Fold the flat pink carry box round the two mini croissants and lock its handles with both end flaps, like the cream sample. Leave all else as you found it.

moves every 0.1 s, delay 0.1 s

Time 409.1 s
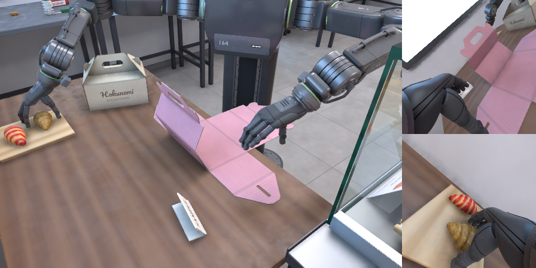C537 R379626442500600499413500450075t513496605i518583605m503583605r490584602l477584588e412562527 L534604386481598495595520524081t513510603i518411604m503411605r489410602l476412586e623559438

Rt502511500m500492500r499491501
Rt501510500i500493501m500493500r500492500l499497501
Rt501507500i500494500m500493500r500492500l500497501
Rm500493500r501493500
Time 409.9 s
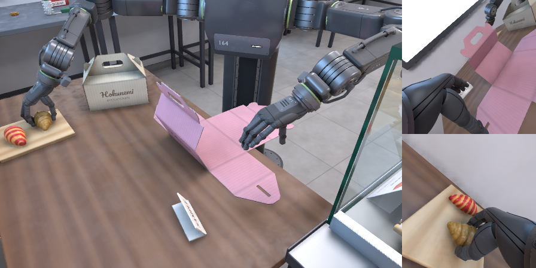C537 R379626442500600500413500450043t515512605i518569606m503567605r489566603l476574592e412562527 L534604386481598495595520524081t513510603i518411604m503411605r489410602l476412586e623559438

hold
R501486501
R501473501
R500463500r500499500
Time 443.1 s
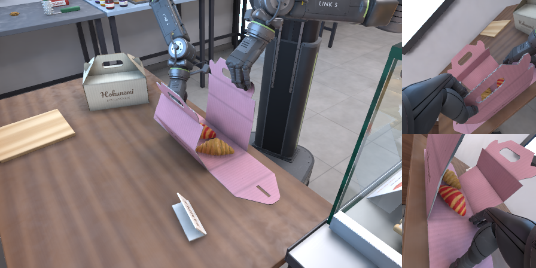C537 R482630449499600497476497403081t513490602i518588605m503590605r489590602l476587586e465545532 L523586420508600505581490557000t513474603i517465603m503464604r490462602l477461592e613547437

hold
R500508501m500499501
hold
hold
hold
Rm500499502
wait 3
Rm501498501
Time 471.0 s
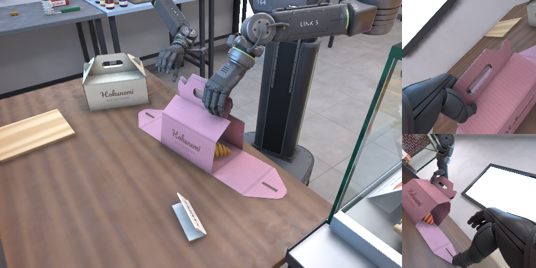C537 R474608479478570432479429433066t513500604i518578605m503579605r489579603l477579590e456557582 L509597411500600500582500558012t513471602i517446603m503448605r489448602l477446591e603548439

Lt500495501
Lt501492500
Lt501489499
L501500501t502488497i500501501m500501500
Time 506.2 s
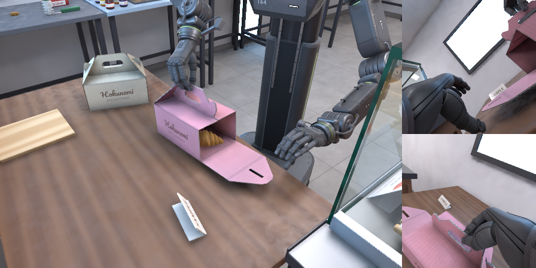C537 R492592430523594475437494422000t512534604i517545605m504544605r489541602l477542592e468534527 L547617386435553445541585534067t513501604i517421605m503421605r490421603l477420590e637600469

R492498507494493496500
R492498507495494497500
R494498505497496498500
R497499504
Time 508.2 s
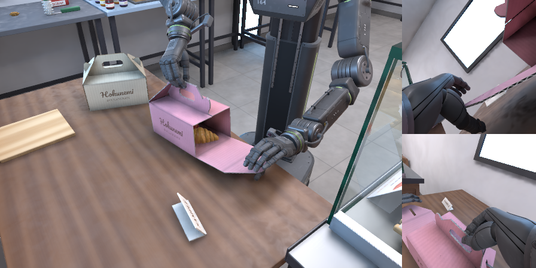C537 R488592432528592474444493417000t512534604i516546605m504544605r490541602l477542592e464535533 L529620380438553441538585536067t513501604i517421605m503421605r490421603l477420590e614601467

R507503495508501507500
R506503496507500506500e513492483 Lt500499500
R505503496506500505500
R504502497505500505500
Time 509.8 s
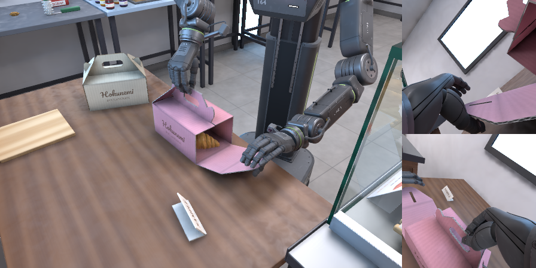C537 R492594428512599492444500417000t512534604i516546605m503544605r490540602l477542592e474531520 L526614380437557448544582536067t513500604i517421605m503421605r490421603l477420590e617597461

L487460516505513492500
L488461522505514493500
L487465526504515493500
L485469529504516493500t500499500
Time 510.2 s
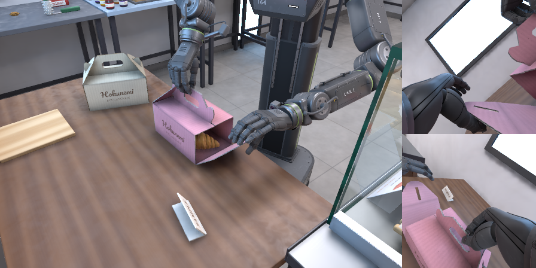C537 R492594428512599492444500417000t512534604i516546605m503544605r490540602l477542592e474531520 L521603385435564459555577534067t514500605i517421605m503421605r490421603l477420590e623588453

L482473531504516493500
L480476533504515493500
L480481531503513493500
L482485528502511494500t499500499
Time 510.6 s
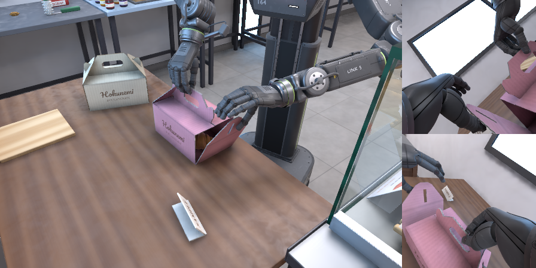C537 R492594428512599492444500417000t512534604i516546605m503544605r490540602l477542592e474531520 L515594396435571474566570526066t513500605i517421605m503421605r490421603l477420590e626571443

L488491518
hold
Ri501483493m501498499
L500499502
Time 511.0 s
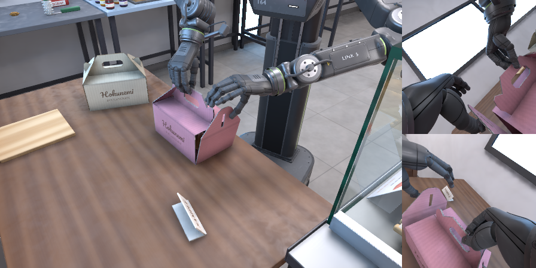C537 R492594428512599492444500417000t512534604i516546605m503544605r490540602l477542592e474531520 L511591402436574480571567522066t512500604i517421605m503421605r490421603l477420590e624561440

hold
L499499502
L494498507501502500500
L488496513501504500500
L484495517
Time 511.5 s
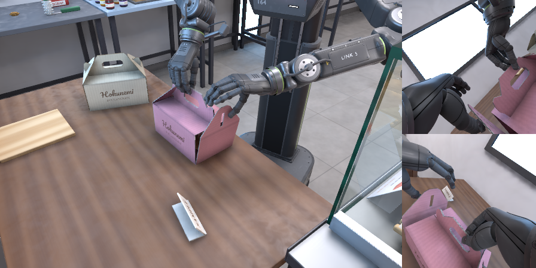C537 R492594428512599492444500417000t512534604i515546605m504544605r490540602l477542592e474531521 L510591403436574481571567521066t512500604i517421605m503421605r490421603l477420590e624561440

Rm500497498r499500500 L484496519500503500500t501500501
L486498517
L488500516
Rt500520491m500498499r501497499 L490502514
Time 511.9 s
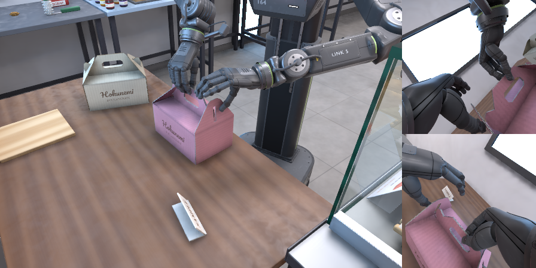C537 R492594428512599492444500417000t512534604i515546605m504544605r489540602l477542592e474531520 L504590409435574483572567519067t512501605i517421605m503421605r490421603l477420590e621561440

L491503512
L492505511t504498500
Rr501499500 L492506510
L494505508t508497501
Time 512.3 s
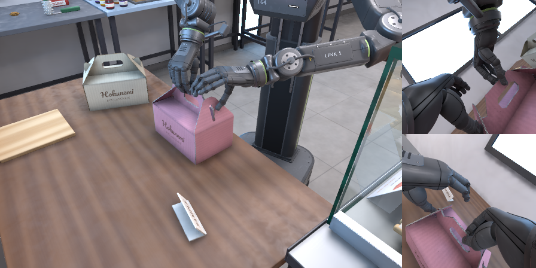C537 R492594428512599492444500417000t512534604i515546605m503544605r489540602l477542592e474531520 L502591412435574483572567519068t508501604i517421605m503421605r490421603l477420590e619565441

Lt507497501
Lt508497501
Lt509496501
Lt510496501
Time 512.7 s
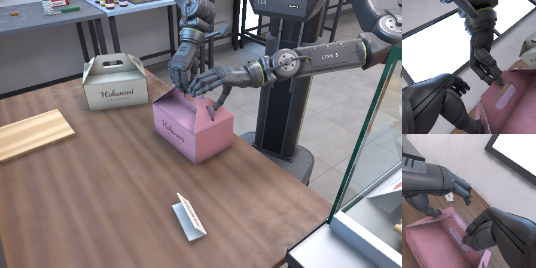C537 R492594428512599492444500417000t512534604i515546605m503544605r490540602l477542592e474531520 L501592413435574483572567518068t509501604i517421605m503421605r490421603l477420590e618566441

R500500501
Lt511496500
Lt511496500
R500500501 Lt511496500
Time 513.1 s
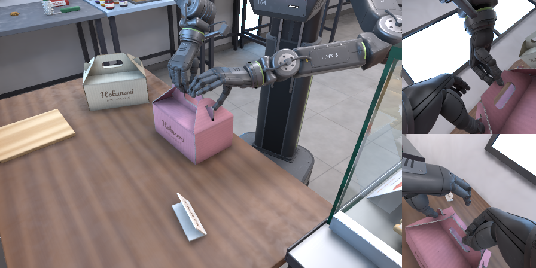C537 R492594428512599492444500417000t512534604i515546605m503544605r490540602l477542592e474531521 L501592413435574483572567518067t510501604i517421605m503421605r490421603l477420590e618566441

Rt502517493i502484493m500498499 Lt511496501
Rt501507498i501494498m500499500r500499500 L506494500t511496501
Rt500499500i500501500m500501500r500501500 L515486496t511496501
Rl500501500 L529478493
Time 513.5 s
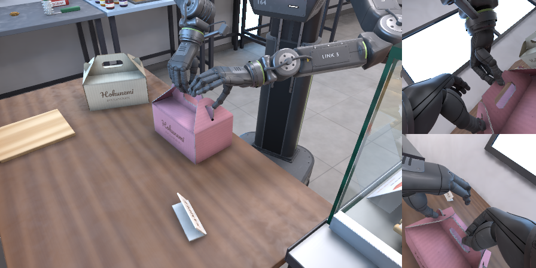C537 R492594428512599492444500417000t511533605i514546605m503544605r490540603l477542592e474531521 L502591413435574484572567518065t517498605i517421605m503421605r490421603l477420590e618566441

Rt500499500i500502500m500502500r500502500l500503500 L542474492t498501500
Rt500499500i500502500m500503500r500503500l500504500 L552473492t492503499
Rt500496500i500505500m500505500r500506500l500505500 L557473494
R500495502t501490499i501511499m500510500r500517501l500511500 L555475495t494502499
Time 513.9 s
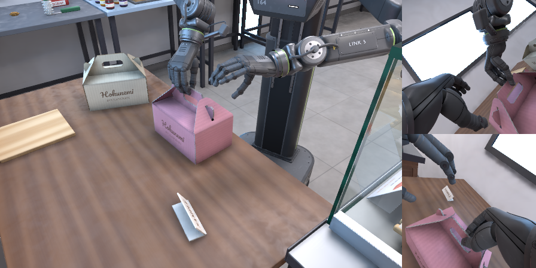C537 R492594428512599492444500417004t511531605i514549605m503547605r490543602l477545592e474531521 L516582410435574483572567519065t517498605i517421605m503421605r490421603l477420590e631558440

R500489502t501486499i502514499m500512500r500519500l500517500 L550477496t497501500
R500476504t501483500i502517500m500517501r500520500l500519500 L537484497
R500463507t500481500i502517500m500518500r500518499l500521500 L523490499
R499460521t500485500i501513500m500516500r500514500l500514500 L510495501
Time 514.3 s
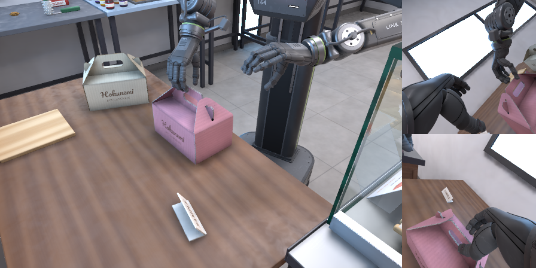C537 R492589429512599492444500417035t512516604i516565605m503562605r490564603l477564592e474529521 L532575408435574483572567519066t512500604i517421605m503421605r490421603l477420590e646546442

R499465539t500490500i501508500r500510499l501507499e483476530
R499473554m500505500l500504499e477478541 L500499502
R499479561e477481546 L500499502
R500484557l500502500
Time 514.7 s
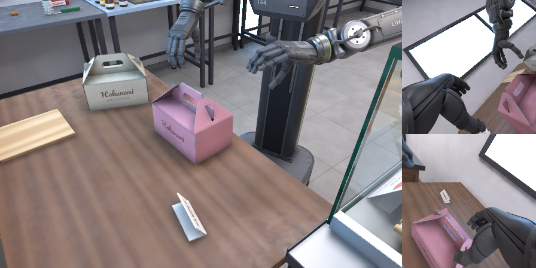C537 R492577444512599491444499417060t512503604i517576605m503575605r490576602l477577591e466520535 L534574408435574484572567519066t512500604i517421605m503421605r490421603l477420590e648543443

R500488548
R500493531
R500497516l500501500
R500499506
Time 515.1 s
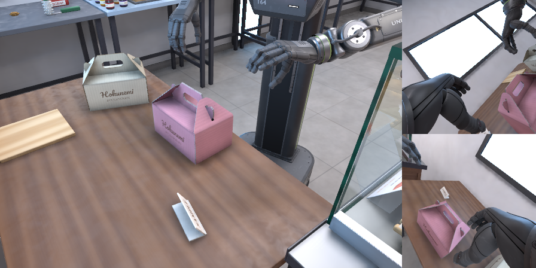C537 R492574456512599491444500417060t512503604i517576605m503575605r490576602l477577591e462518544 L534574408435574484572567519066t512500604i517421605m503421605r490421603l477420590e648543443

hold
hold
hold
hold
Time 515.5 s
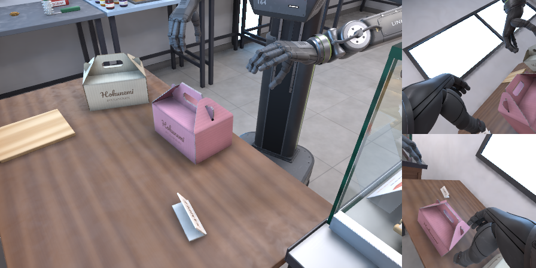C537 R492573457512599492444500417060t512503604i517576605m503575605r490576602l477577591e462518545 L534575408435574484572567519066t512500604i517421605m503421605r490421603l477420590e648543443

hold
hold
hold
hold
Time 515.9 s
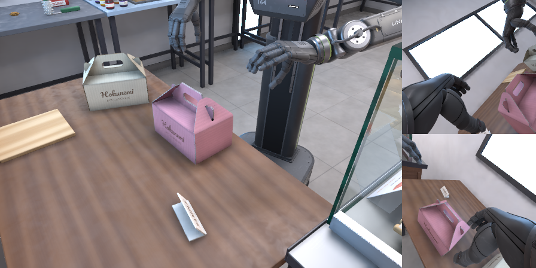C537 R492574457512599492444500417060t512503604i517576605m503575605r490576602l477577591e462518545 L534575408435574484572567519066t512500604i517421605m503421605r490421603l477420590e648543443

hold
hold
hold
hold
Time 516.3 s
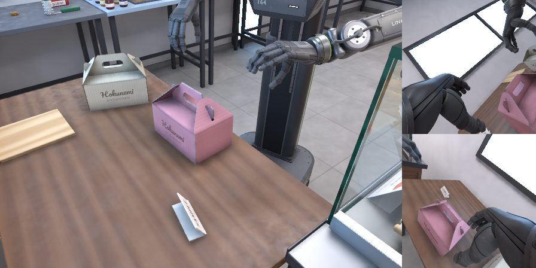C537 R492574457512599492444500417060t512503604i517576605m503575605r490576602l477577591e462518545 L534575408435574484572567519066t512500604i517421605m503421605r490421603l477420590e648543443

done
